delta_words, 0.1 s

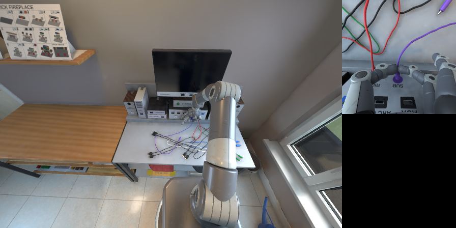R 200 841 688, -2 100 5, -100 -2 3, 0, tips 0 -15 159, 30 94 177, 0 7 162, -30 104 173. Base. Camera 920, 0 74 68, 100 0 0

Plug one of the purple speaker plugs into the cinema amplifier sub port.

R right 1 up 4 away 18 tipaway 1t500505497i500501500m500492495r500504497 B500500500
